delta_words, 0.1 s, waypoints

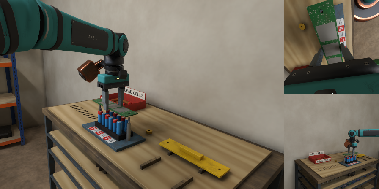R -97 247 739, 0 100 0, -75 0 -66, 55. Base. Camera 377, 1 26 97, 100 -5 0

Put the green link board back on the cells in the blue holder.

R down 6 tipaway 0 close 5 B500500500
